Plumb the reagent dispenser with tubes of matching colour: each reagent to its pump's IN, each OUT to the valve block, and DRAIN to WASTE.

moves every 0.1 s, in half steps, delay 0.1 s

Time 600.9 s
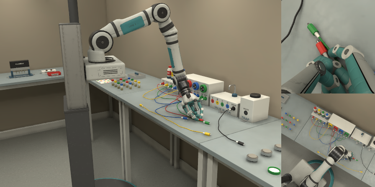C516 R573642617533577445460564566020t500530593i514495646m496491630r507487611l487496646e521497642

hold
Rt500497506i497501500l503501500
Rt500497505i497501500l503501500
hold
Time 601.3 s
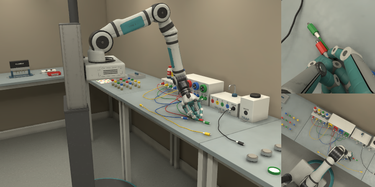C516 R573642617533577445460564566020t500530592i510496647m496491630r507487612l490497647e521497642

Ri497501500l503501500
hold
Rt500498507i496502499l503501499
Ri495503497l505502498
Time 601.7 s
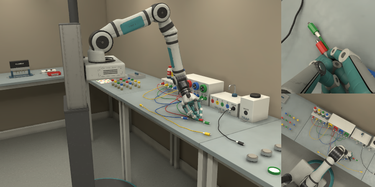C516 R573642617533577445461564566020t500529592i510496648m496491630r507487611l491497648e521497642

Rt500499508i494503497l505502497
hold
Ri495503497
Rt500497505l504501498
